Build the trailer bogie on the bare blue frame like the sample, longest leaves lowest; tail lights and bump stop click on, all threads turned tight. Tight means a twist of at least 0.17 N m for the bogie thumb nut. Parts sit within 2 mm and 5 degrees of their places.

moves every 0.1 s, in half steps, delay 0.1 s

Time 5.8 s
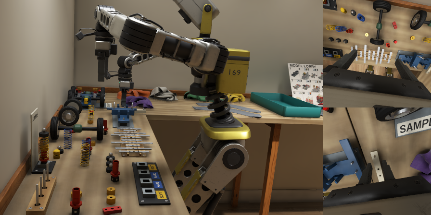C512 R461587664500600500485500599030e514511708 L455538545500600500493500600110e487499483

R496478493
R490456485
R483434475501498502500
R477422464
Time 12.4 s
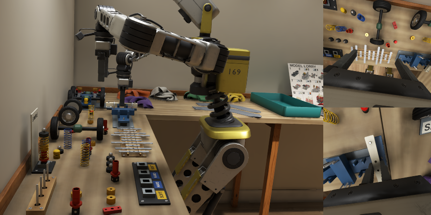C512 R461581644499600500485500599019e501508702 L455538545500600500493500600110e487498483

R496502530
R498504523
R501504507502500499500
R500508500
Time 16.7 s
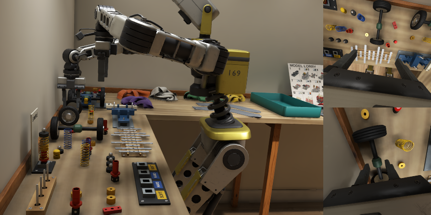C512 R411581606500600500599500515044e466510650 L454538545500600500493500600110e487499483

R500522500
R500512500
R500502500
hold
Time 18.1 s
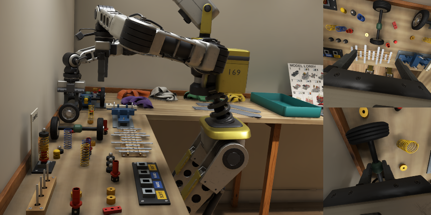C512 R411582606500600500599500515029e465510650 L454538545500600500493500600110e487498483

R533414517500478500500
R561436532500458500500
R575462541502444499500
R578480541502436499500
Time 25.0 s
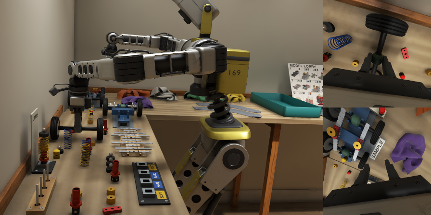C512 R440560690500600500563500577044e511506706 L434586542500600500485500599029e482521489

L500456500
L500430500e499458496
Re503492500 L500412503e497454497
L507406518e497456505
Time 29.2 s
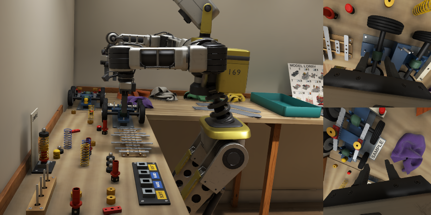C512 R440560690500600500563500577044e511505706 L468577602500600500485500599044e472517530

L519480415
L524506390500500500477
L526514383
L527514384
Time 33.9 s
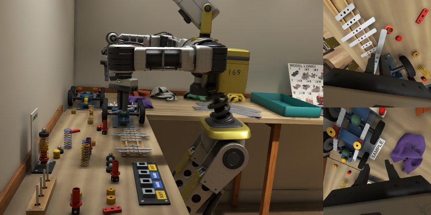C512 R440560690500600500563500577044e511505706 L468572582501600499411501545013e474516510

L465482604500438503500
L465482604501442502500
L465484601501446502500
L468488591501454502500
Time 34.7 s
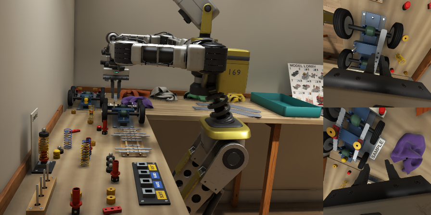C512 R440560690500600500563500578044e511505706 L457569616501600499401501486013e474514546

L497512500501500502500
hold
hold
hold
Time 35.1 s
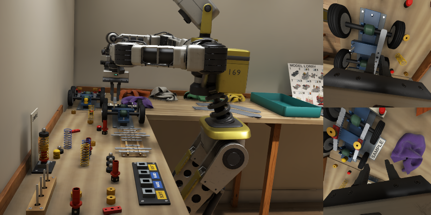C512 R440560690500600500563500578044e511505706 L456571616500600500401500485013e474515546

hold
L499506498
L497512500500498500500
L497518500
L500520500
L502524499
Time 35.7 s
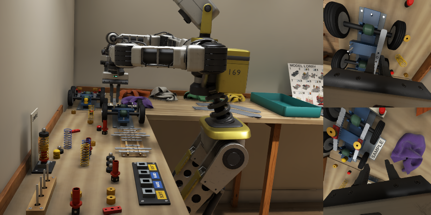C512 R440560690500600500563500577044e511505706 L456573616500600500401500484013e475516547

L500524500
L502526499
L502524499
L502514499
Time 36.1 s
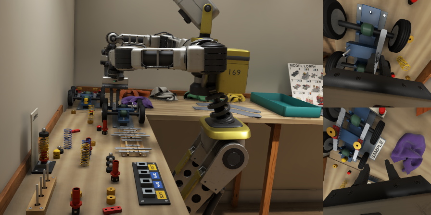C512 R440560690500600500563500577044e511505706 L456578616500600500401500485013e475519547

hold
hold
L502504499499500498510
L502504499499500498508
L502504499500500500500
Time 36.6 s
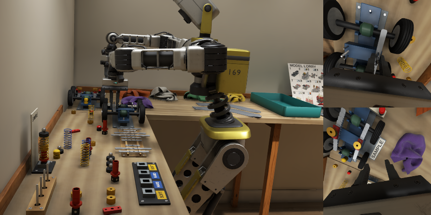C512 R440559690500600500563500577044e511505706 L456580616501600500401500485023e475520547

hold
L499492498
L499468498
L504448486500506500500
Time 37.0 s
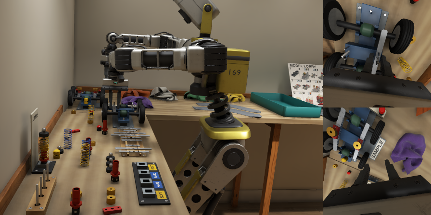C512 R440560690500600500563500577044e511505706 L456578616500600500401500485021e475518546

L514442467500518500500
L525462437500538500500
R500500500 L535494409500560500500
L544518391499578498500
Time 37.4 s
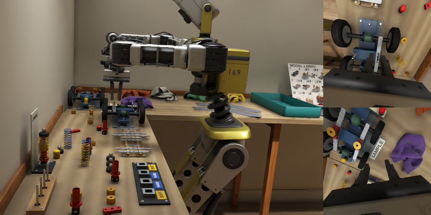C512 R440560690500600500563500578044e511505706 L459569609500600500400500500021e473514538

L545526387499590498500
L545528387499596498500
L544526388499596498500
L547526389499592498500
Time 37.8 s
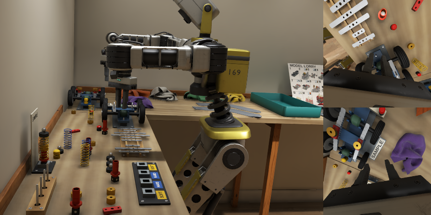C512 R440560690500600500563500578044e511505706 L469574582499600500425499566021e474516507

L547526389499588498500
L540530400499574498500
L533538419499552498500
L523540446499530498500
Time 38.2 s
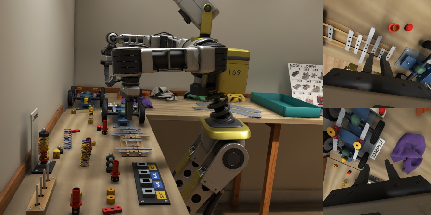C512 R440560690500600500563500578044e511505706 L478579561499600500471499596021e482518490

L510536475499514498500
L503528495
L499514498
L498504501
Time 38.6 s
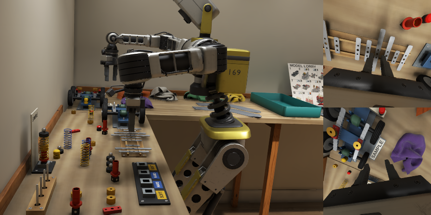C512 R440560690500600500563500577044e511505706 L481587554500600500485500599021e486521483

hold
L500500500
hold
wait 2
L500508500
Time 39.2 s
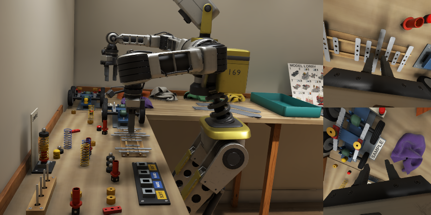C512 R440560690500600500563500577044e511505706 L481587554500600500485500599021e486521483

L499518498
L499520498
L502518499
hold
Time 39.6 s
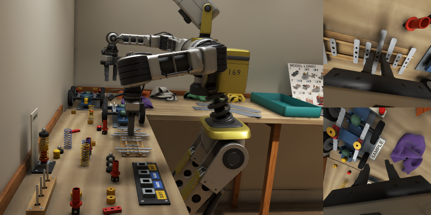C512 R440560690500600500563500578044e511505706 L481591554500600500485500599021e486523483

L500504500
hold
hold
L500500500500500500479
hold
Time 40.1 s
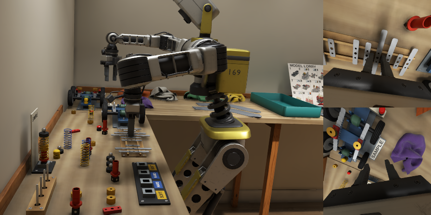C512 R440560690500600500563500578044e511505706 L481591554500600500485500599021e486524483

hold
hold
L501496502
L501478504500498500500
L498458513500494500500
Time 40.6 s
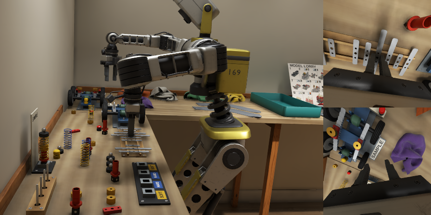C512 R440560690500600500563500578044e511505706 L481591554500600500485500599013e486523484

L496442535500482500500
L496434559500468500500
L494434579500452500500
L493440587500442500500
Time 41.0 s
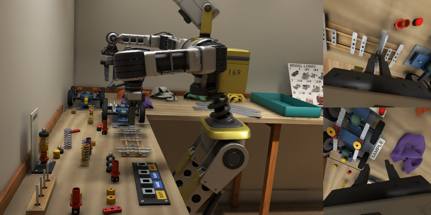C512 R440560690500600500563500577044e511505706 L480580561500600500471500596013e482519490

L493454587500436500500e464472584
L494468585501432502500e472476584
L492480583501432502500e480488581
L492488583501432502500e485496581
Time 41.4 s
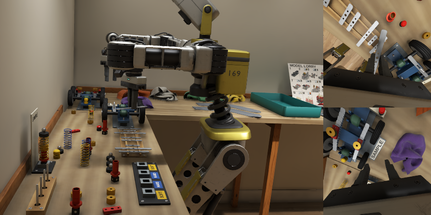C512 R440559690500600500563500577044e511506706 L478568583500600500426500568013e473513513

L494496582500432500500
L494496585500432500500
L492494589501434502500
L492494592501436502500
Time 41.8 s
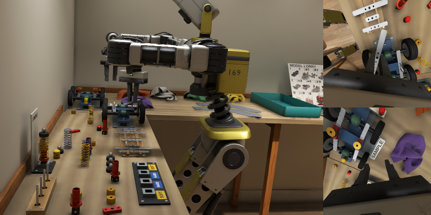C512 R440560690500600500563500577044e511506706 L477567599501600499404501529013e472513527

L493498587501444502500
L494504573501458502500
L495516544501476502500
L497526515
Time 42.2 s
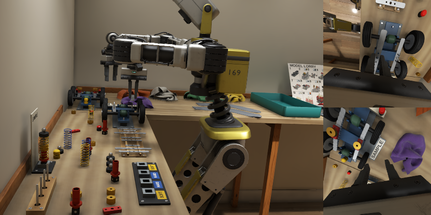C512 R440560690500600500563500577044e511506706 L476567617500600499401500488013e474512545

L500520503
hold
hold
hold
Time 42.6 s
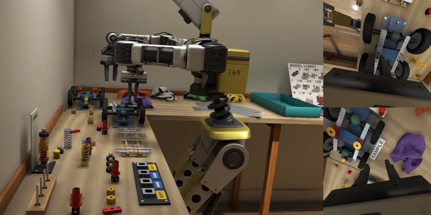C512 R440560690500600500563500578044e511506706 L476571619500600500401500485013e475514547

L499500498
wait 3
L500506500500498500500
L498510501
L498516501
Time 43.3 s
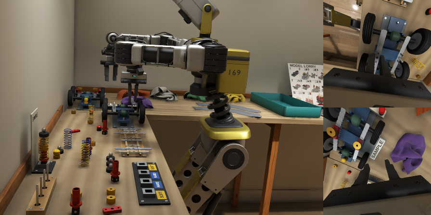C512 R440560690500600500563500577044e511506706 L476572619500600500401500484013e475514547

L500522500
L499524498
L500524500502500499500
L500524500
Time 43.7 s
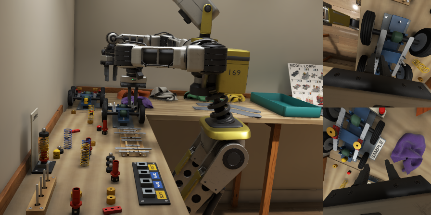C512 R440560690500600500563500577044e511506706 L476576619500600500401500484013e475517547

L499524498
L500514500
hold
hold
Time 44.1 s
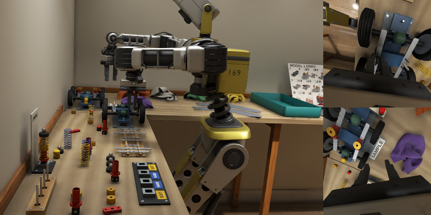C512 R440559690500600500563500577044e511505706 L476580619500600500401500484013e475519547

L500502500500500500510
L500502500500500500508
hold
hold
L500498500
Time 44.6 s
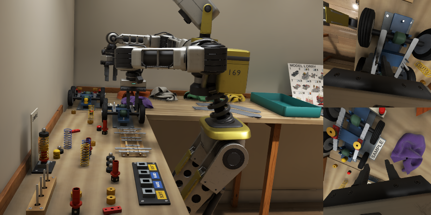C512 R440560690500600500563500577044e511506706 L476580619500600500401500484023e475519547

L500480500
L500458497
L502446477500506500500
L505450451500516500500
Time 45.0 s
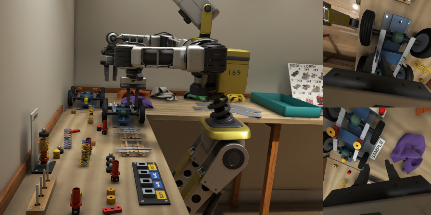C512 R440560690500600500563500577044e511506706 L476574618500600500401500485021e474515545

L509470418500528500500
L511490396500538500500
L513506386500548500500
L515514382499554498500
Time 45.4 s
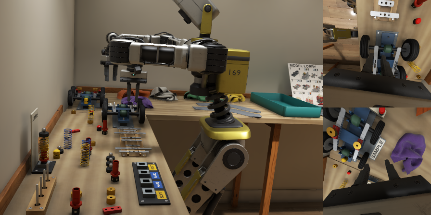C512 R440560690500600500563500578044e511506706 L477568600500600501400499508021e472513524

L515518382499556498500
L513520383499558498500
L514522385499560498500
L516522383499562498500
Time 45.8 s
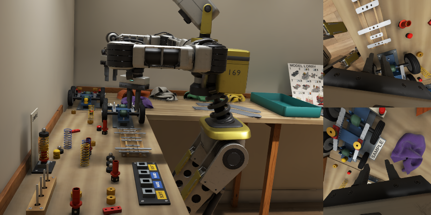C512 R440560690500600500563500578044e511506706 L480571577500600501410499544021e475514505

L513522383500562500500
L513522383498560501500
L514520385497558500500
L514520385499554498500
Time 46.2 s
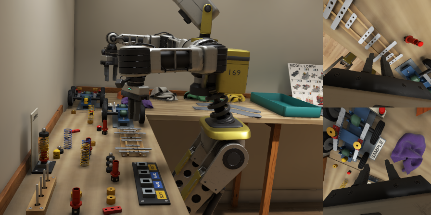C512 R440560690500600500563500578044e511506706 L483576552500600501439499579021e488516480

L513520386500550500500
L514520390500546500500
L511522406499536498500
L508524427497524500500
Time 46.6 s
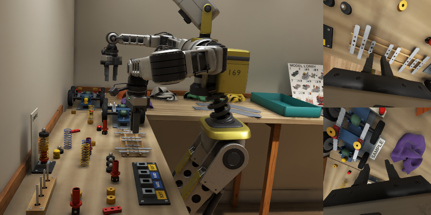C512 R440560690500600500563500578044e511506706 L486581525500600501476499597021e517516458

L503526458498514501500
L500528484
L500518497
L500508500
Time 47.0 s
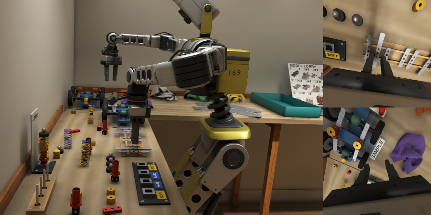C512 R440560690500600500563500577044e511506706 L487587517500600501484499599021e523518456

hold
hold
hold
L498504501499500498500
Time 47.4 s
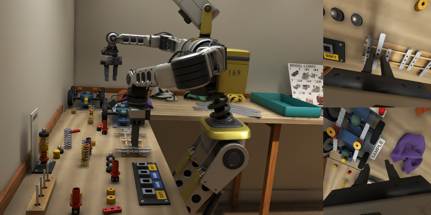C512 R440560690500600500563500577044e511506706 L487587517500600500484500599021e523518456

L496508501
L496510501
L498510501e493498504
L500514500e493496504
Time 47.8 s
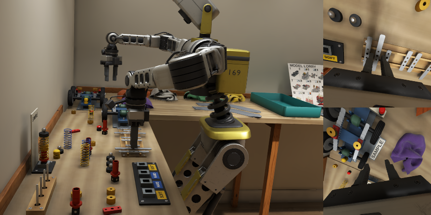C512 R440560690500600500563500578044e511506706 L486589517501600500484500599021e521518456

L500516500e497504503
Le500504500
L500504500
hold
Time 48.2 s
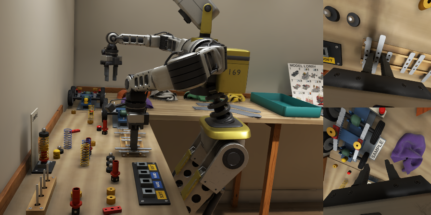C512 R440560690500600500563500578044e511506706 L486592517501600500484500599021e521518457

hold
L500500500500500500479
hold
hold
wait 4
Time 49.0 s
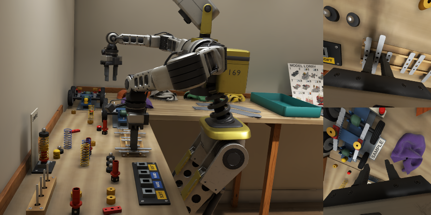C512 R440560690500600500563500577044e511506706 L486592517501600500484500599013e520518457

hold
L500496500
L498478507
L493460519498494501500
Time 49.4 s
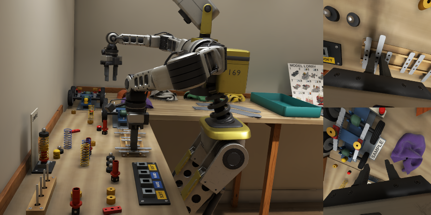C512 R440560690500600500563500578044e511506706 L486591517501600500484500599013e521518457

L483462551500482500500
L472470584500470500500
L466474605500460500500
L464474615500452500500e386498585
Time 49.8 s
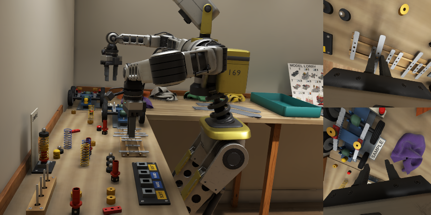C512 R440560690500600500563500577044e511506706 L482583531500600499468501595013e509517462

L464474618500444500500e395494596
L463472616501440502500
L464474615501438502500
L464474618501438502500
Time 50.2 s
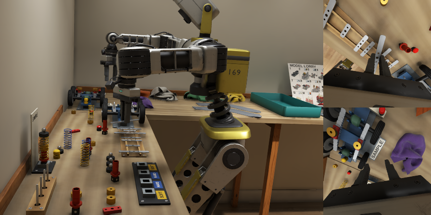C512 R440560690500600500563500577044e511505706 L474577556500600499432501573013e486517482

L463476619501436502500
L464478618500436500500
L464478618500438500500
L461478618500440503500
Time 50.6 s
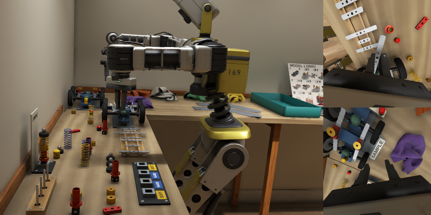C512 R440560690500600500563500577044e511505706 L466572582501600499406502534013e474516507

L463478616500446503500
L463480613501452502500
L467486600503460503500
L473494582503470503500
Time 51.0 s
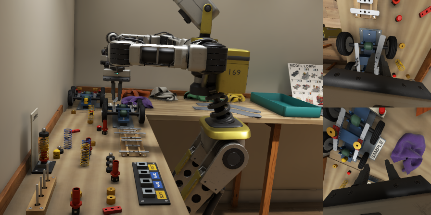C512 R440560690500600500563500577044e511505706 L458567610501600499400501492013e473513539

L482510550501484502500
L490524519501494502500
L494522502
hold
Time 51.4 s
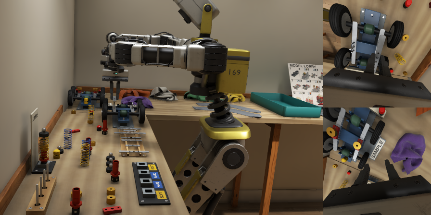C512 R440560690500600500563500578044e511505706 L456570616500600500401500484013e475515547

hold
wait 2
L500506497498500501500
L503514497
L502520499
